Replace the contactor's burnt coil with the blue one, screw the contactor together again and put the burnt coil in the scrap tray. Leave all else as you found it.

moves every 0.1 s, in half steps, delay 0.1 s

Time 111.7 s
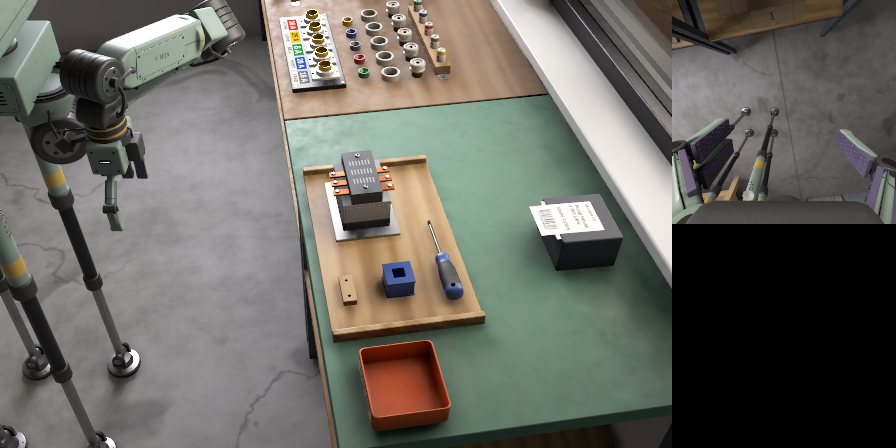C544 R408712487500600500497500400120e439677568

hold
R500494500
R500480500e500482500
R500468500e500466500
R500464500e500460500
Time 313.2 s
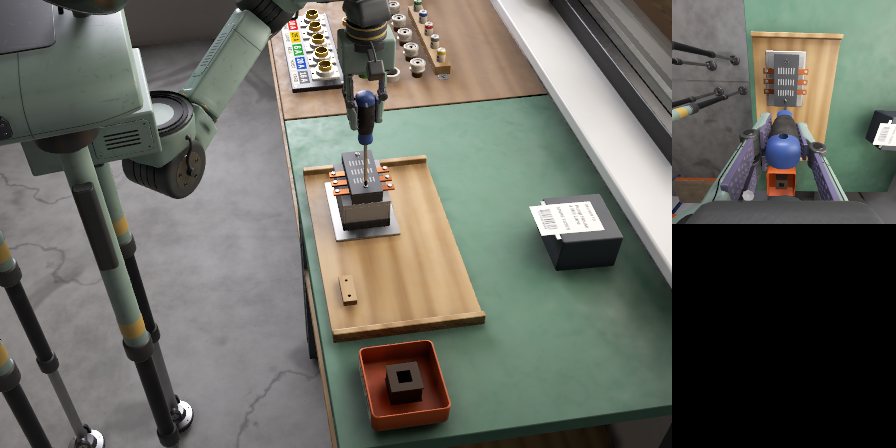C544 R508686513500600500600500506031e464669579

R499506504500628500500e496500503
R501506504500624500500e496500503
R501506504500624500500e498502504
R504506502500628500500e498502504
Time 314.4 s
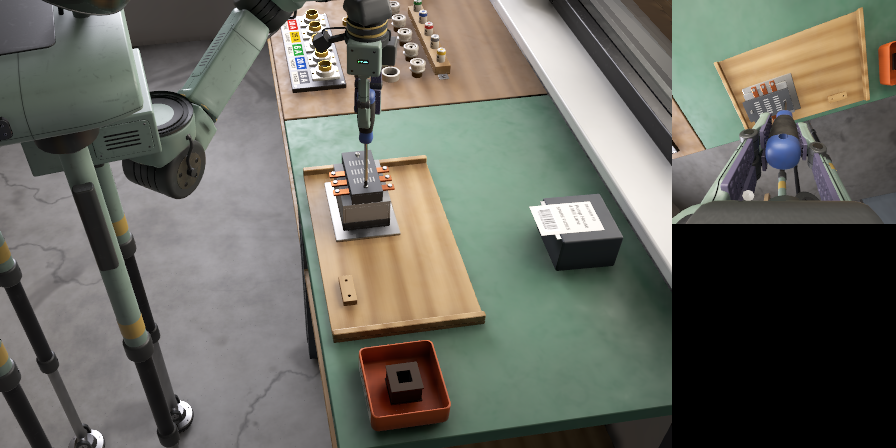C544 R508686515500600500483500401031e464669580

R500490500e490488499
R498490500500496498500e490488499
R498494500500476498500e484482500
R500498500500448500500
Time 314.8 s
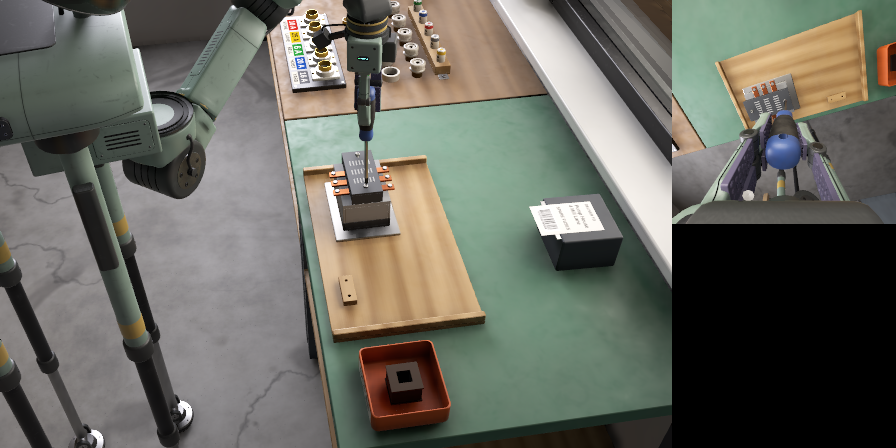C544 R508685515500600500490500401031e461666579

R498500498500416500500e455454492
R498500498498392500500e453454490
R497498496498380500500e473472492
R499498496498376500500e494492497
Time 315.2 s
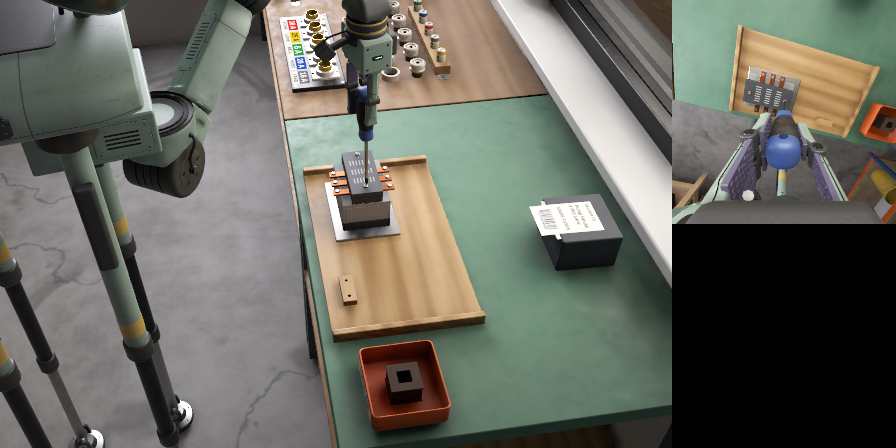C544 R508685514500600500558500419031e453658578

R501500496500376500500e502500498
R501500496500376500500e504502499
R501500496500374500500e504502499
R502500498500376500500e504500499
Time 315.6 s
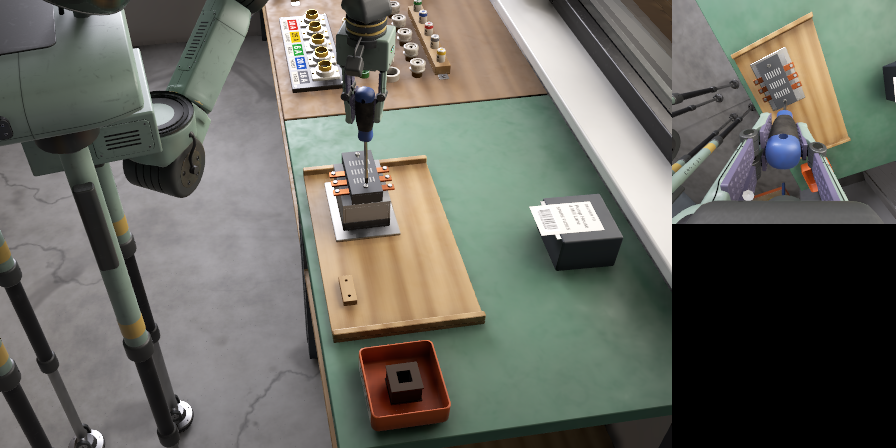C544 R508685513500600500598500482031e454658578

R504500499500376500500e504500499
R504500499500376500500e504500499
R504500499500374500500e504502499
R504500499500374500500e502500498
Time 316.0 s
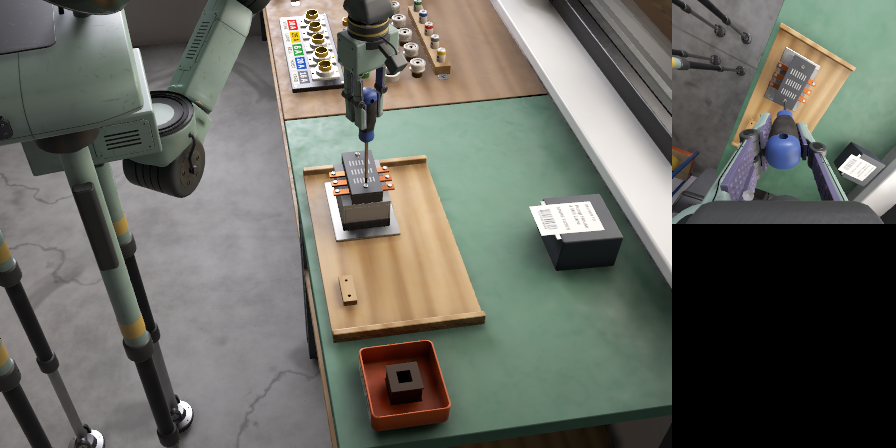C544 R509685513500600500575500566031e455658577

R504500501500376500500e502502500
R504498501500376500500e502502500
R502500502500374500500e500502502
R502500502500374500500e498500502
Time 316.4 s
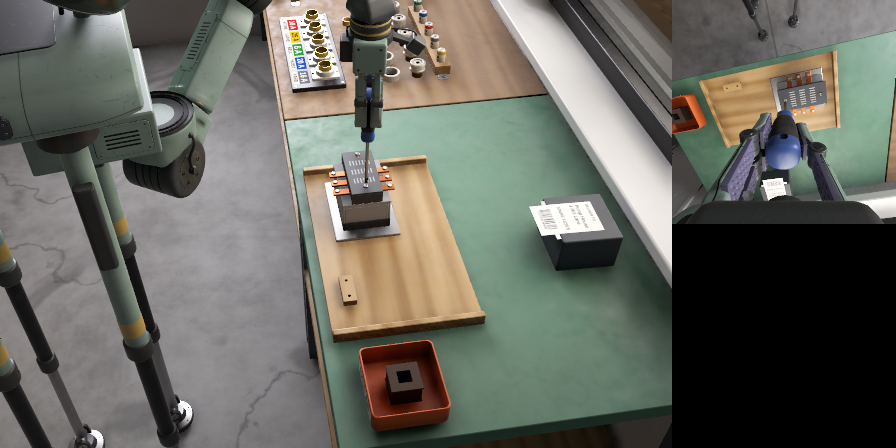C544 R509685513500600500495500600031e455658577

R501500504500374498500e498500502
R501498504500376500500e498500502
R499498504500374500500e498500502
R499500504500384500500e498500502
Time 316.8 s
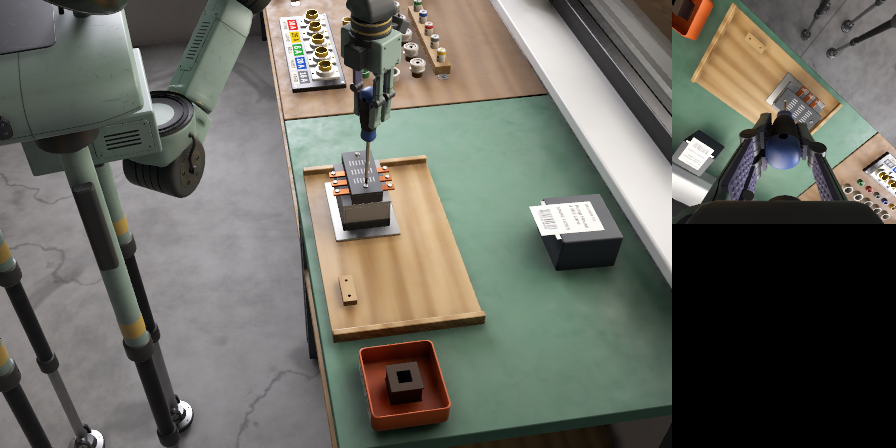C544 R510685514500600500419500558031e455658577

R500500502500426500500e498500502
hold
hold
R500500500500500500500
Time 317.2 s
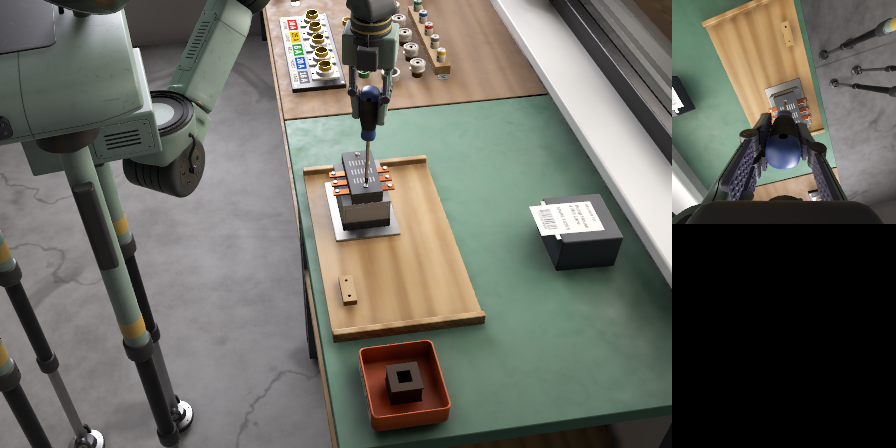C544 R510685514500600500402500517031e455658577

hold
R498506500e505510505
R498510500500504500500e515520508
R500512500500526500500e523528509
R500508498500552500500e531534508
R500506498500584500500e546548506
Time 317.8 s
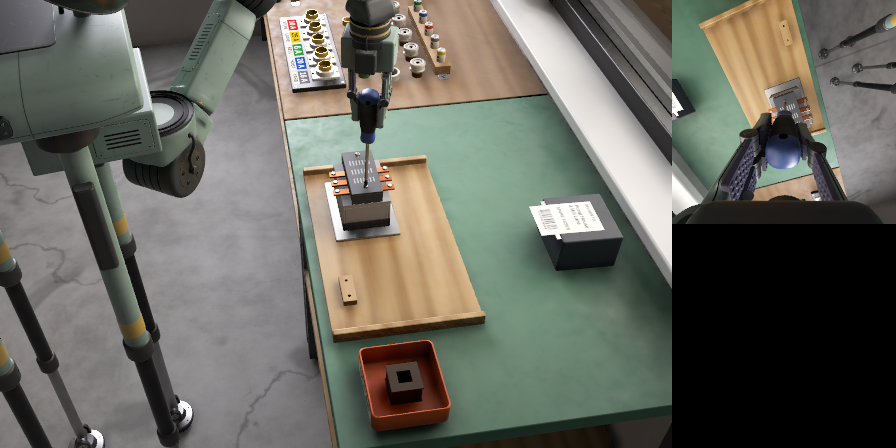C544 R509687514500600500403500524031e457661579

R501506496500610500500e544546504
R500506498500620502500e526528501
R498506498500624502500e508510501
R498506498500624500500e500504502
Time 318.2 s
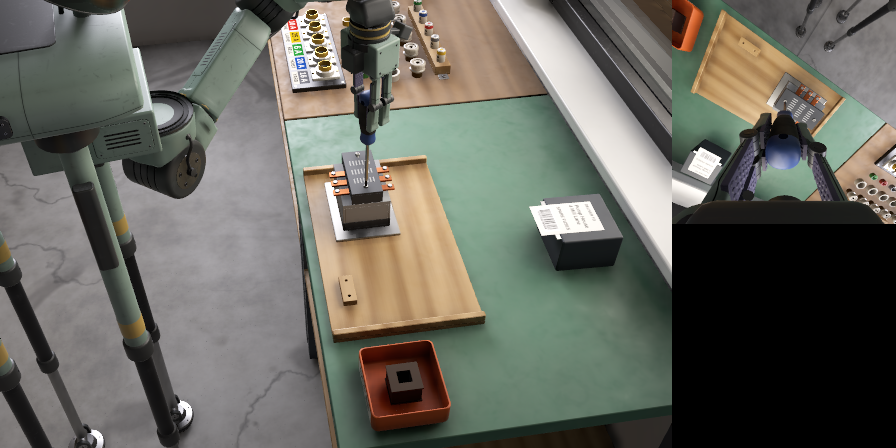C544 R509687513500600500452500588031e465669579

R498506498500624500500e500504502
R498506500500626502500e500504502
R496506499500628502500e500504502
R496506501500626500500e498502504
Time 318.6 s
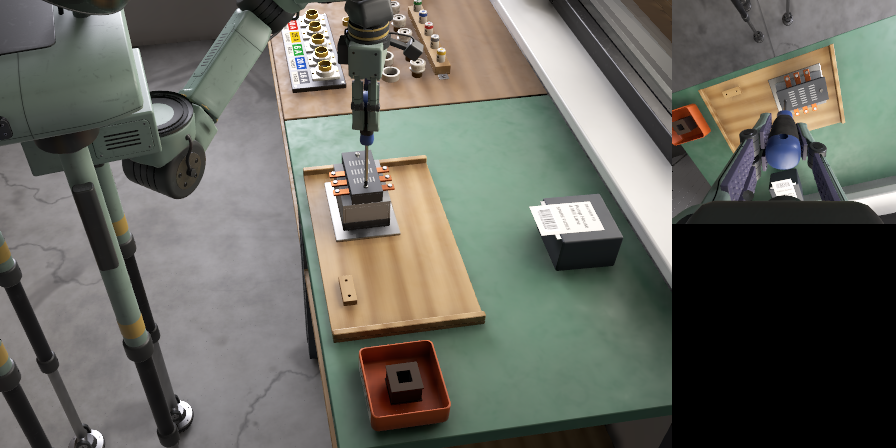C544 R509687513500600500528500596031e465669579

R496506501500624500500e498502504
R498506502500626502500e498502504
R498506504500626500500e498502504
R498506504500628500500e496502503
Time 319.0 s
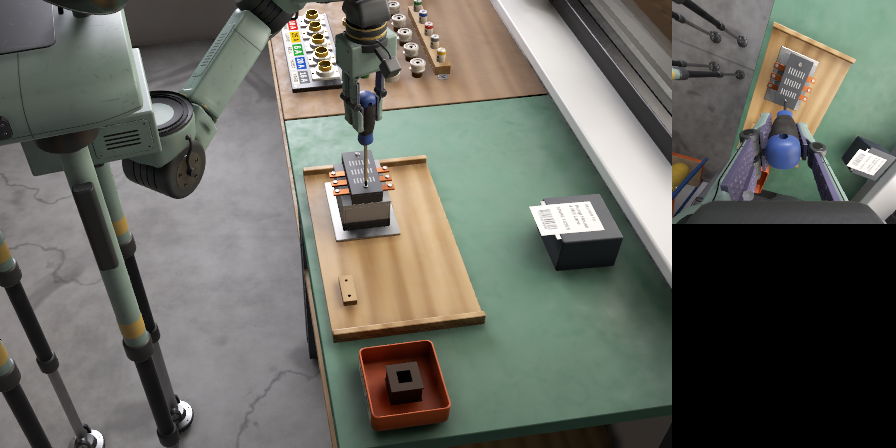C544 R508687513500600500592500538031e464669580

R499506504500628500500e496502503
R501506504502626500500e498502502
R501506504500624500500e498502504
R501506504500626500500e498502504
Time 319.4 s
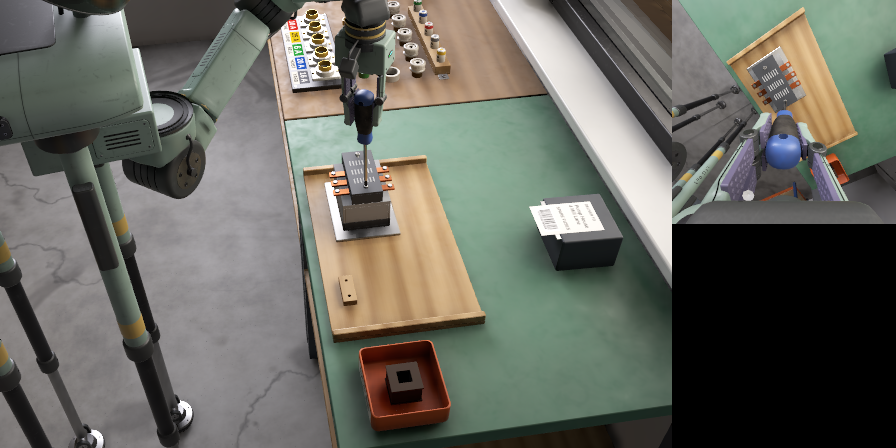C544 R508687514500600500581500441031e464669580

R501506504500624500500e498500502
R504506502500626500500e498500502
R504506502500620500500e498500502
R504506502500576500500
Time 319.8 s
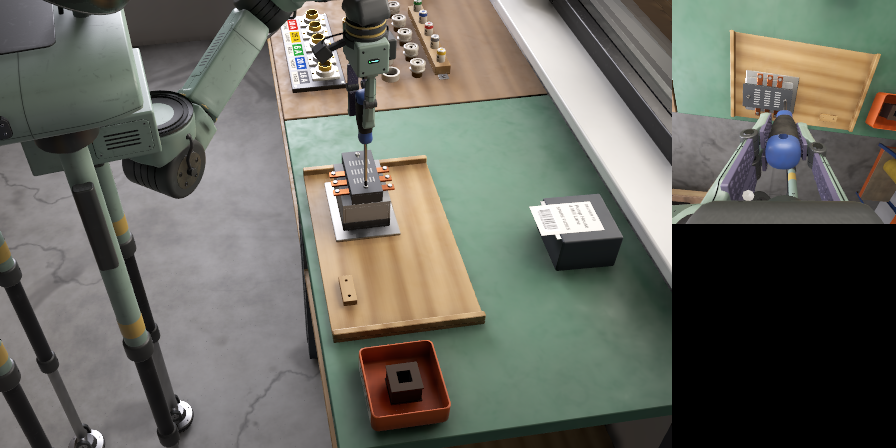C544 R508687515500600500516500401031e463669580

R502506500500530500500
hold
hold
R500500500e492492499
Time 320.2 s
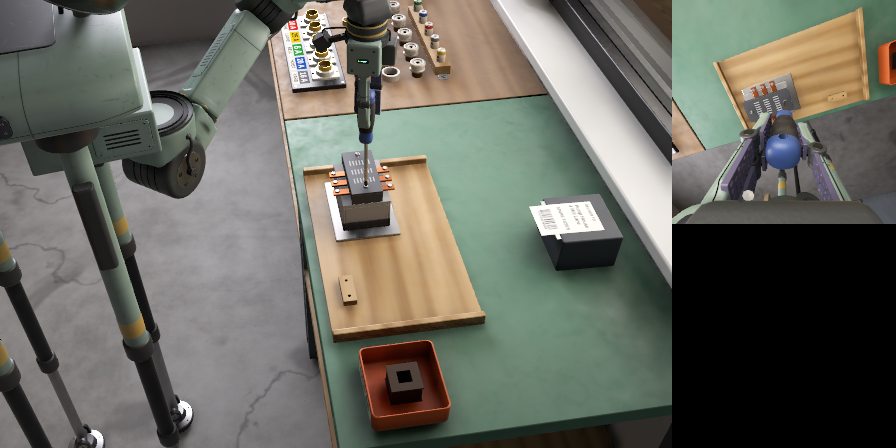C544 R508687515500600500483500402031e464670580

R500494500e488486496
R500492500e490486497
R500490500500496500500
R500494500500474500500
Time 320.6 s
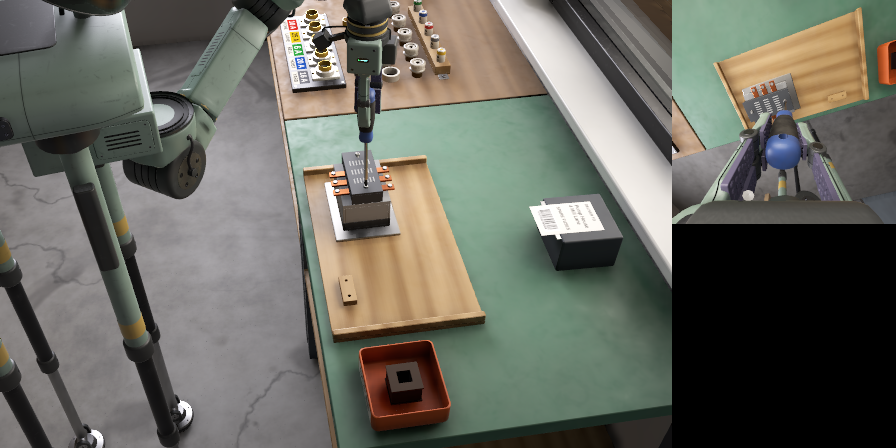C544 R508686515500600500482500402031e462668580

R498498500500448500500
R496500498500416500500e453452492
R496500498500392500500e451450490
R499498496500378500500e471470492
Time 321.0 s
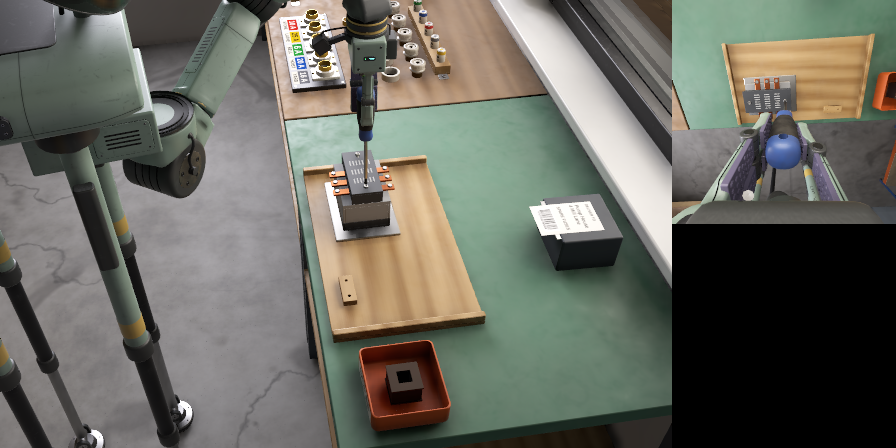C544 R508685515500600500518500402031e457662579

R501500496498376500500e494492497
R501500496500378500500e502500500
R501500496500374500500e504502499
R501500496500374500500e504502499
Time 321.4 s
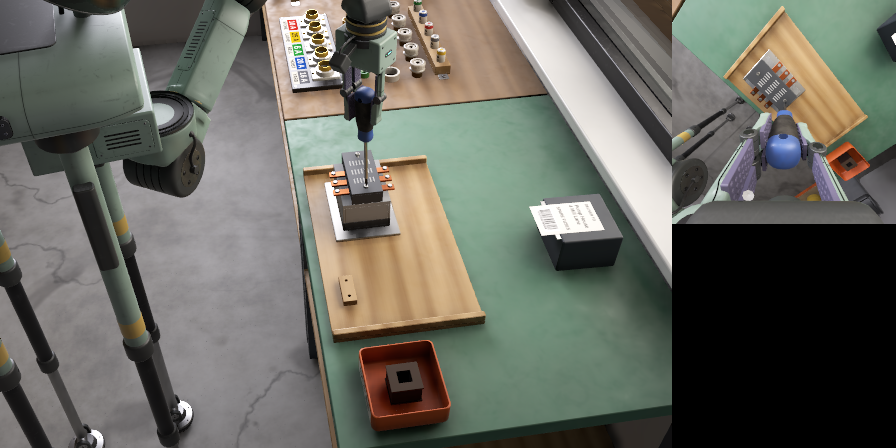C544 R508685514500600500592500461031e454658578

R502500498500376500500e504502499
R504498499500376500500e504500499
R504500499500376500500e504500499
R504500499500378500500e502500498
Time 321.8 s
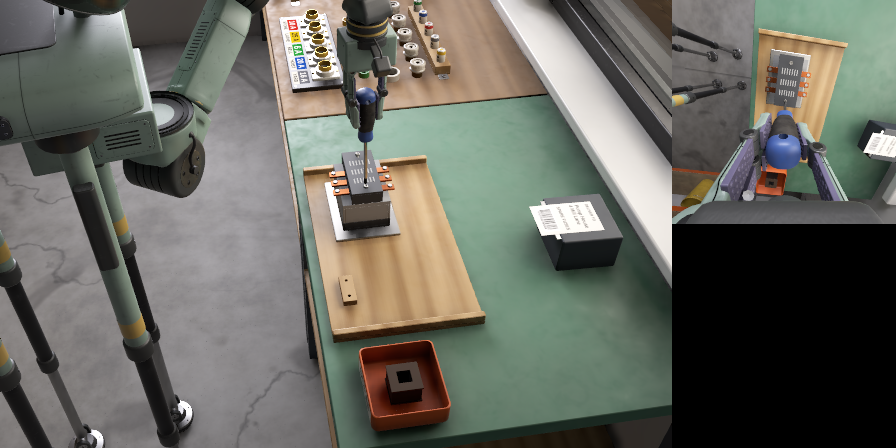C544 R508685513500600500587500548031e454658577

R504500499500378500500e502502500
R504498501500374500500e502502500
R502500500500374500500e502502500
R502500502500376500500e500500500
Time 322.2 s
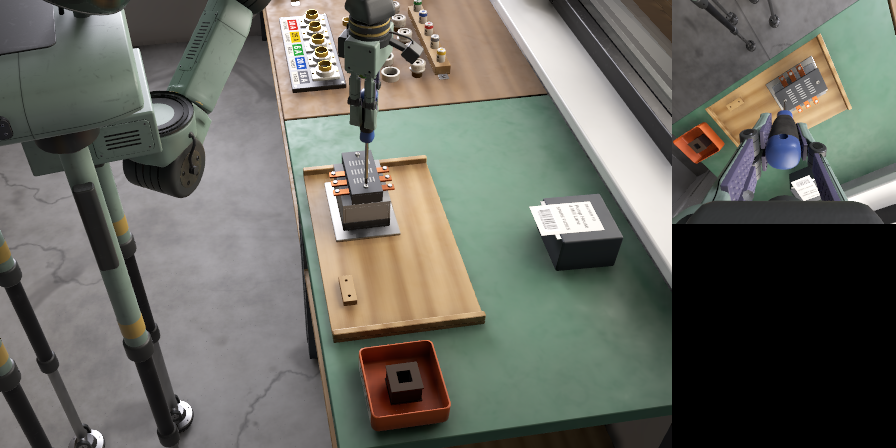C544 R509685513500600500518500598031e455658577

R502500502500374500500e500500500
R501498504500374500500e500500502
R501500504500376500500e500500502
R501500504500374500500e498500502
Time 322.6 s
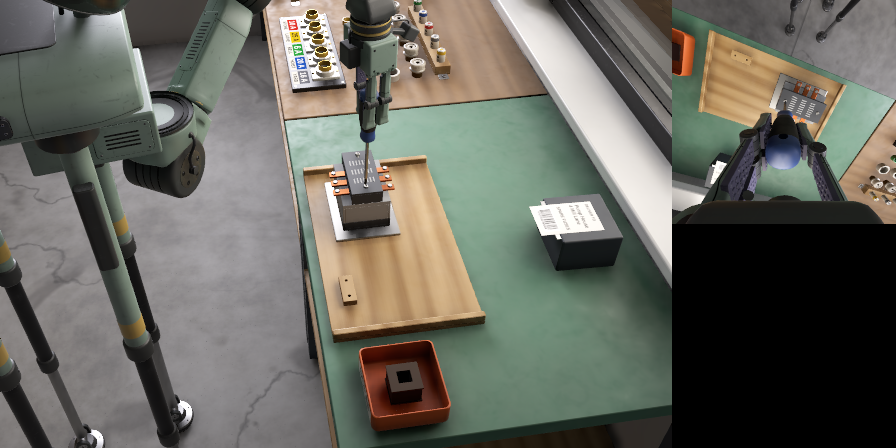C544 R509685514500600500443500582031e455658577

R499500504500386500500e498500500
R500498502500424500500e498500500
hold
R500500500
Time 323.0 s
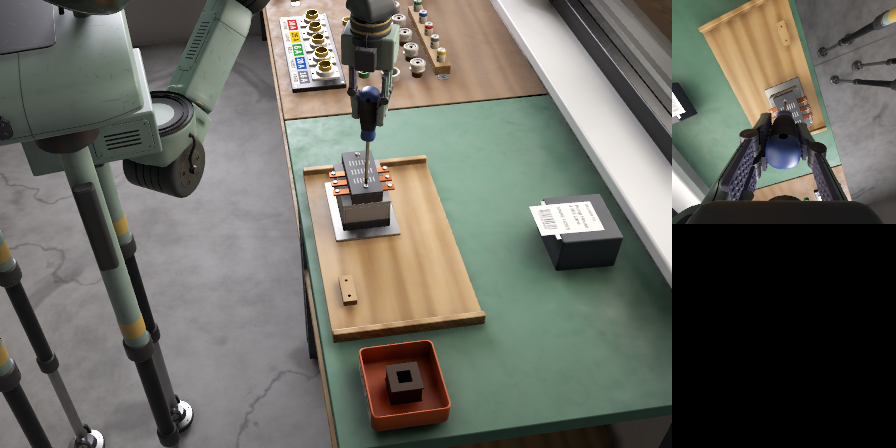C544 R510685514500600500402500518031e454658577

R500500500500500500500
R498502500
R498506500e505508505
R500510500500504500500e515518508
R500510500500524500500e525528507
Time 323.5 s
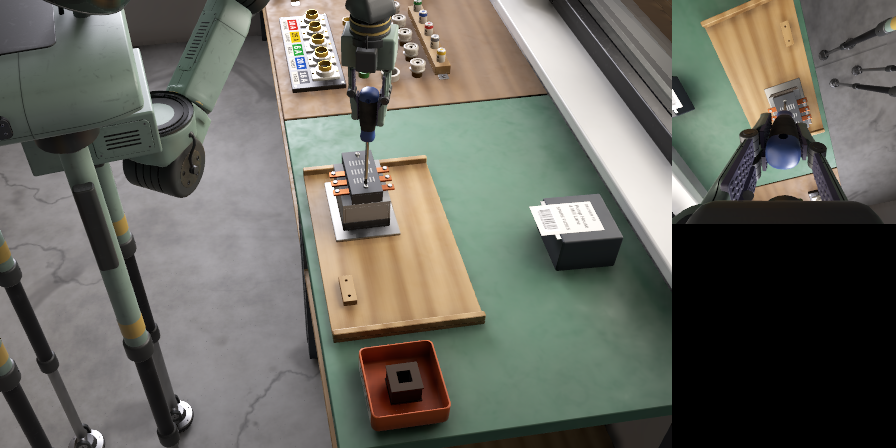C544 R509686514500600500402500518031e456660578

R500508498502552500500
R500506498502584500500
R500506498500610502500e546548504
R500508498500622502500e530532502
